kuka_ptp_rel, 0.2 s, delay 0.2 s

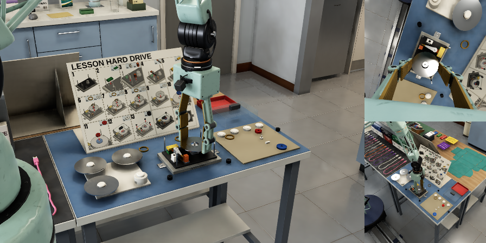R joints -12 56 106 0 18 20, 762 158 61, 0 0 -100, 14 99 0, 93. Torso joints 288. Base. Camera -110 -517 665, 69 57 -44, 64 -77 0

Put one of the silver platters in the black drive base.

PTP_REL {A1 0.01, A2 0.19, A3 -0.10, A4 0.00, A5 -0.08, A6 -0.01}
GRIP(80.8)
